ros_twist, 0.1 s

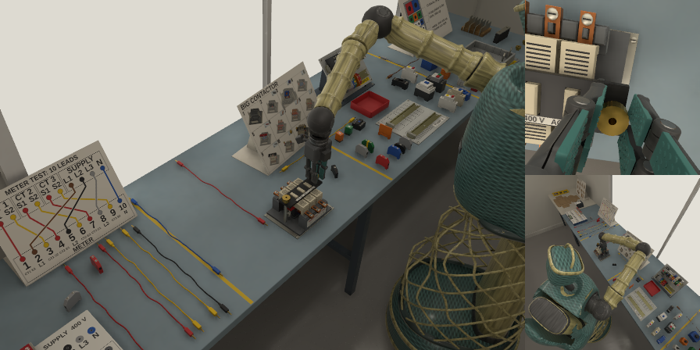R 654 183 136, 0 0 -100, -53 -85 0, 24. Base. Camera 400 1469 1298, 25 -70 -67, -94 -33 0

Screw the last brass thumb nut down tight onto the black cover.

twist: {linear: {x: -0.005, y: 0.000, z: 0.000}, angular: {x: 0.01, y: 0.00, z: -1.97}}
gripper: {position: 0.019}
cmd_vel: {linear: {x: 0.000, y: 0.000}, angular: {z: 0.00}}
